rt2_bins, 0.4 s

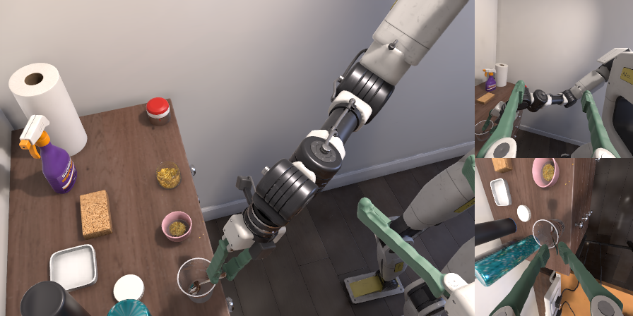R 649 31 119, 47 6 -88, -87 -13 -47, 20. L 428 142 483, 5 -100 -7, -99 -6 15, 124. Camera 706 338 905, -16 -57 -80, -96 28 0

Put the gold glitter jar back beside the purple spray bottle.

0 115 122 168 123 130 135 93 128 128 128 128 128 128 0
